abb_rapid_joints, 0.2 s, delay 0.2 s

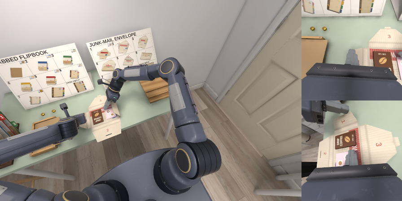R joints 7 75 34 65 -12 58 114, 531 64 22, -27 64 -71, 94 1 -35, 0. L joints 45 57 50 124 39 -59 93, 521 228 37, 70 10 -71, 1 -99 -13, 0. Torso joints 499. Base. Camera 38 -27 702, 52 -22 -82, -39 -92 0
T_ROB_R: MoveAbsJ [7.5,75.1,34.1,65.0,-11.6,58.4,113.9], vmax, fine, tool0;
T_ROB_R: g_MoveTo 0.0;
T_ROB_L: MoveAbsJ [45.3,57.3,50.2,123.5,39.0,-59.4,93.3], vmax, fine, tool0;
T_ROB_L: g_MoveTo 0.0;
Set_torso [499.0];
Set_base [0.0,0.0,0.0];

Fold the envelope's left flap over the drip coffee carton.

T_ROB_R: MoveAbsJ [7.4,75.5,33.9,65.1,-11.9,57.7,114.0], vmax, fine, tool0;
T_ROB_L: MoveAbsJ [41.1,56.2,52.0,123.9,43.5,-61.7,93.7], vmax, fine, tool0;
Set_base [0.0,-0.1,0.0];
